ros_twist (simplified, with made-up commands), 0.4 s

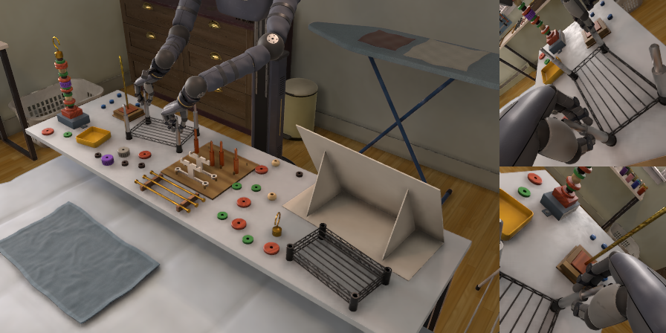R 551 -121 98, 0 0 -100, 18 -98 0, 9, tips 15 35 123, 24 59 125, 6 60 124, -10 43 58, -22 41 52. L 625 131 100, 0 0 -100, -15 99 0, 10, tips 16 -34 124, 23 -60 125, 6 -59 125, -10 -42 57, -22 -42 51. Base. Camera 1665 1278 982, -65 -51 -57, -62 79 0

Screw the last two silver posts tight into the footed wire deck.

right_twist: {linear: {x: 0.001, y: -0.002, z: 0.000}, angular: {x: 0.00, y: 0.00, z: 0.00}}
right_gripper: {position: 0.000}
right_thumb: {thumb_x: -0.003, thumb_y: -0.018, thumb_z: 0.005}
right_index: {index_x: 0.001, index_y: 0.007, index_z: 0.000}
right_middle: {middle_x: 0.000, middle_y: 0.007, middle_z: 0.003}
right_ring: {ring_x: 0.000, ring_y: 0.002, ring_z: -0.005}
right_little: {little_x: 0.000, little_y: 0.000, little_z: 0.000}
left_twist: {linear: {x: 0.001, y: 0.002, z: 0.000}, angular: {x: 0.00, y: 0.00, z: 0.00}}
left_gripper: {position: 0.000}
left_thumb: {thumb_x: 0.002, thumb_y: -0.006, thumb_z: -0.002}
left_index: {index_x: -0.001, index_y: 0.004, index_z: -0.002}
left_middle: {middle_x: 0.000, middle_y: 0.006, middle_z: -0.002}
left_ring: {ring_x: 0.001, ring_y: -0.002, ring_z: -0.003}
left_little: {little_x: 0.000, little_y: 0.000, little_z: 0.000}
cmd_vel: {linear: {x: 0.000, y: 0.000}, angular: {z: 0.000}}
